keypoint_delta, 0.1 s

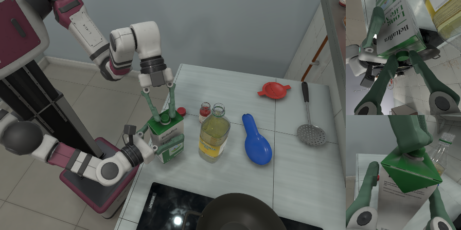R -46 559 362, 71 9 69, 70 0 -72, 96. L -50 487 361, 17 78 -60, 96 0 28, 25. Camera 742, -4 81 59, 100 5 0

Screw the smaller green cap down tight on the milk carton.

R494499496500500500500500500 L500497505476499490521500504
